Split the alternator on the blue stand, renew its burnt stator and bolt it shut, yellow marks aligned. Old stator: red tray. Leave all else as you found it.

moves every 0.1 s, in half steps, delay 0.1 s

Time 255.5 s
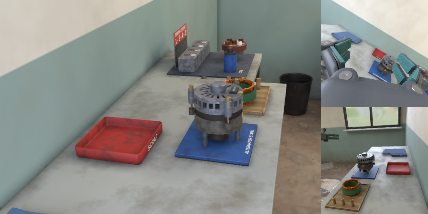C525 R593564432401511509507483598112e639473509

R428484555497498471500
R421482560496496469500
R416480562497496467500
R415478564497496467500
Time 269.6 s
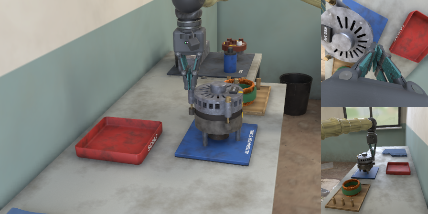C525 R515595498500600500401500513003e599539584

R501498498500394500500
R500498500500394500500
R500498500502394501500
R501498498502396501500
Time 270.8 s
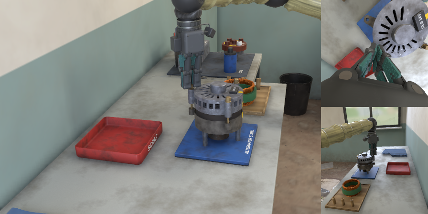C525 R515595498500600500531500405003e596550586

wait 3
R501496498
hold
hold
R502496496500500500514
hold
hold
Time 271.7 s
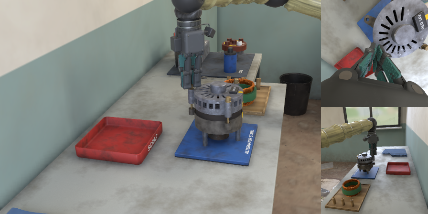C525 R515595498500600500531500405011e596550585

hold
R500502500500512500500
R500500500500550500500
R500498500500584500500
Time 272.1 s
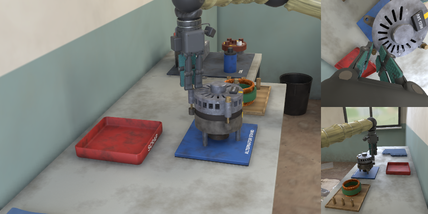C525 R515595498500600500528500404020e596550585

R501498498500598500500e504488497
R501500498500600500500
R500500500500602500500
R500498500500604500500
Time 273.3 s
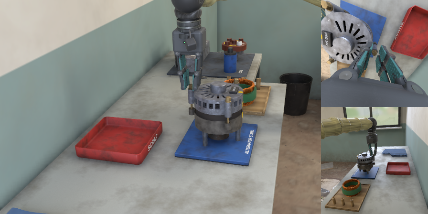C525 R515595498500600500405500532020e599537583

R501500498500606500500
R501498498500606500500e508478493
R502498501500606500500
R499500502500604500500
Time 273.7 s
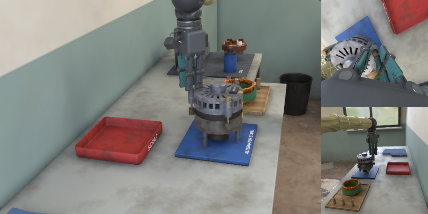C525 R515595497500600500466500594020e601532581

R500498500500606500500
R501498498500604500500
R501498498500604500500
R500500500500606500500e510472485
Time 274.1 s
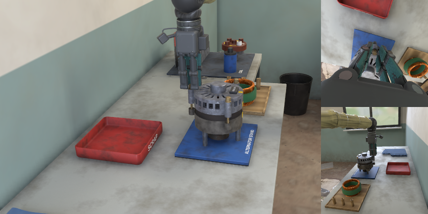C525 R515595498500600500543500590020e603526578

R500500500502606501500
R500500500502606501500
R501498498500602500500
R503498499500588500500
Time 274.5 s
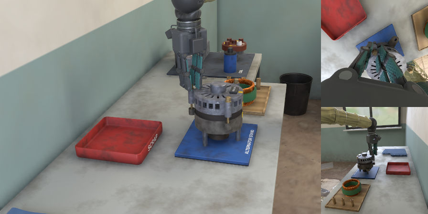C525 R515595498500600500595500531020e605519574

R500498500500568500500
R500500500500540500500e503492495
hold
R500500500500502500500
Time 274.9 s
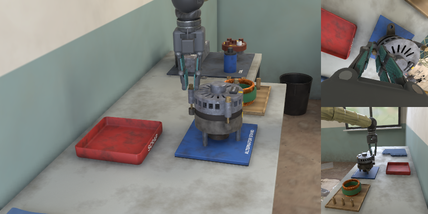C525 R515595497500600500598500480020e607514571

R501498498500500500480
hold
hold
R501500498
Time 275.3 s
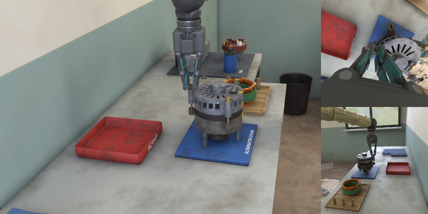C525 R515595498500600500598500479005e607514571

R501500498500496500500
R501500498500462500500
R501500498500418500500
R501500498500396500500
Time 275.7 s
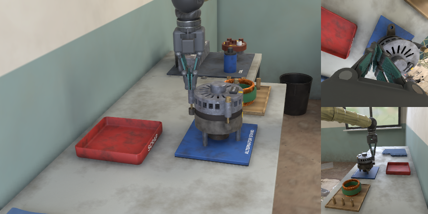C525 R515595498500600500600500491003e607515572

R501500498500394500500
R501498498500394500500
R501498498500394500500
R501498498500394500500
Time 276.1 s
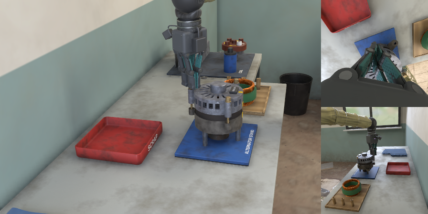C525 R515595498500600500577500564003e604522576

R501498498498394499500
R501498498498394499500
R501498498500396500500
R501498498500396500500e489532512
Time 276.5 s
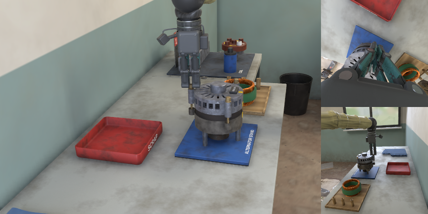C525 R515595498500600500507500600003e602529580

R501498498500394500500
R501498498500394500500
R501498498500394500500
R501498498500394500500
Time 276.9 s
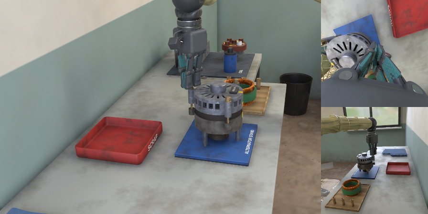C525 R515595498500600500434500575003e600535582

R501498498500394500500
R501498498500394500500
R501498498500396500500e492528507
R502498496501396498500
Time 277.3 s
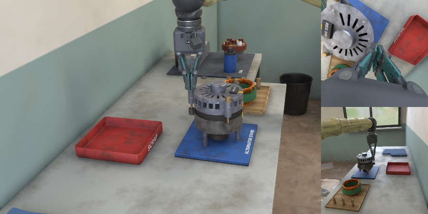C525 R515595498499600500400499505003e599540584

R501498498500394500500
R502498496500394500500
R501498498500394500500
R502498496500394500500
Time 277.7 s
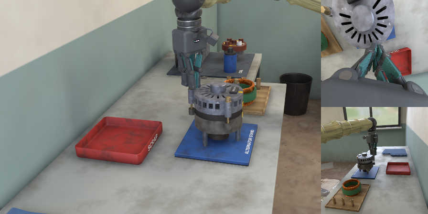C525 R515595498500600500426500432003e597545585

R502498496500396500500
R502498496500398500500
R502498496500410500500e493520501
R502498496500428500500
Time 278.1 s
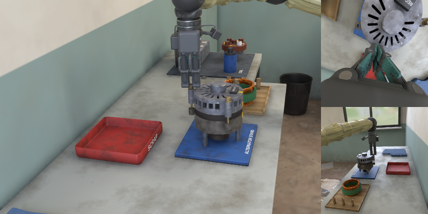C525 R515595498500600500496500400003e596548585

R502498496500454500500
hold
R502498496500496500500
hold
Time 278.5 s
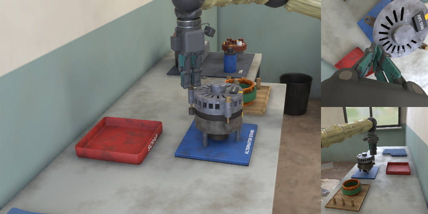C525 R515595498500600500531500405003e596551585

R502498496500500500514
hold
R502498496500502500500
hold
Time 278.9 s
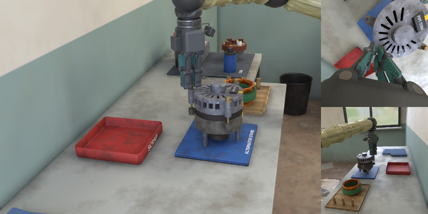C525 R515595498500600500532500405018e595551585

hold
R500500500500526500500
R500500500500568500500
R500500500500594500500
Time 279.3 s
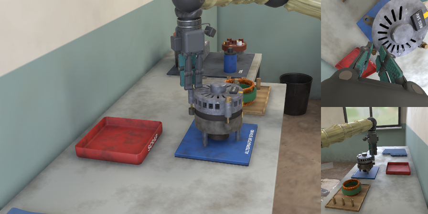C525 R515595497500600500529500404020e596550585

R501500498500600500500
R501498498500600500500e504486497
R500498500500602500500
R500500500500604500500
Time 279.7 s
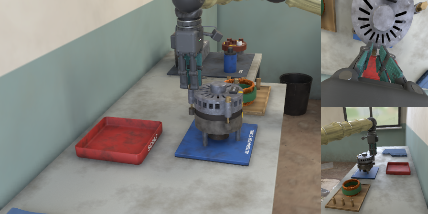C525 R515595497500600500453500412020e597546585

R500498500500604500500
R501498498500606500500
R500500500500606500500e505484498
R500500500499604502500
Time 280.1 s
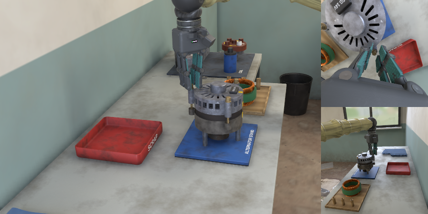C525 R515595498500600500404500472020e598542584

R500500500499606502500
R503498499500606500500
R501496498500604500500
R500500500500604500500
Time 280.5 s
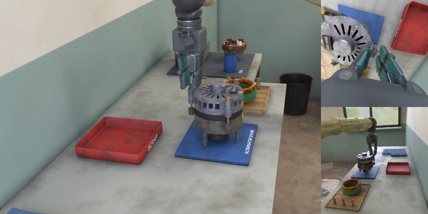C525 R515595498500600500413500549020e599537583

R500500500500606500500
R501500498500606500500e506480492
R501498498500606500500
R500500500500604500500
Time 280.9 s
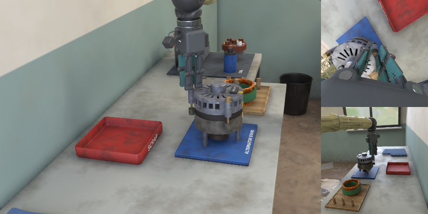C525 R515595497500600500474500597020e601532581

R500498500499606502500
R501498498500606500500
R501498498500606500500
R500500500500604500500
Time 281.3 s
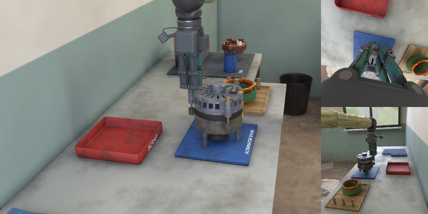C525 R515595498500600500551500586020e603525578

R500498500500604500500e510472485
R500498500500606500500
R501500498500600500500
R503500499500580500500
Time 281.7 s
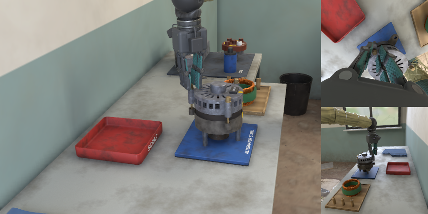C525 R515595498500600500597500524020e605519574

R500498500502556501500
R500500500500528500500
R500500500500510500500
R500498500
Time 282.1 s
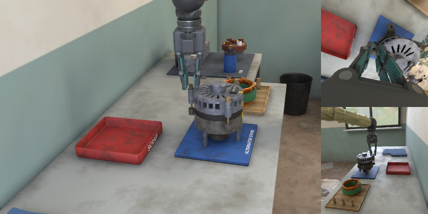C525 R515595497500600500598500480020e607514571

hold
hold
R500500500500498500480
hold
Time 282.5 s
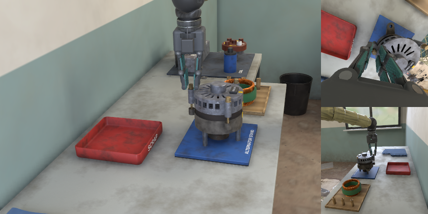C525 R515595497500600500598500479020e607514571

hold
hold
R501498498500486500500
R501498498500446500500
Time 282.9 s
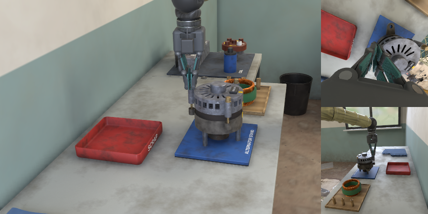C525 R515595498500600500598500480003e607514571

R501498498500408500500
R501498498500394500500
R501498498500392500500
R501498498500396500500
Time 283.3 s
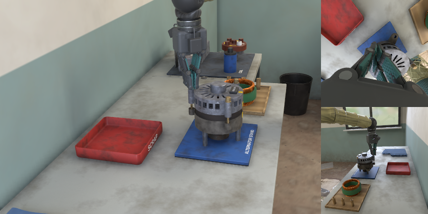C525 R515595498500600500593500537003e605519575

R501498498500394500500e489538521
R501498498500394500500
R501498498498396499500
R501498498498394499500
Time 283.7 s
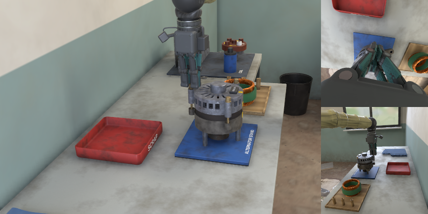C525 R515595498500600501538500592003e603527579

R501498498500394500500
R501498498500396500500
R501498498500396500500
R501498498500394500500
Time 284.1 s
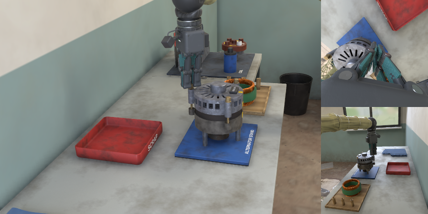C525 R515595498500600500461500592003e601533581

R501498498500396500500
R501498498500394500500e491530509
R501498498501394498500
R501498498501396498500
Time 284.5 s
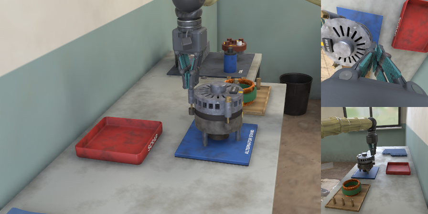C525 R515595498499600500407499536003e599539583

R502498496500396500500
R502498496500394500500
R501498498500394500500
R501496498500394500500
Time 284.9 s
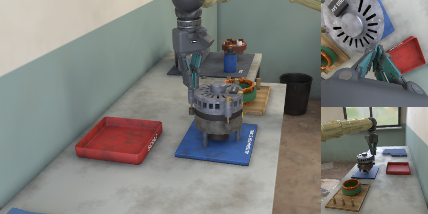C525 R515595498500600500409500459003e598543584

R501496498500394500500
R502496496500396500500e492524503
R502498496500398500500
R502498496500402500500
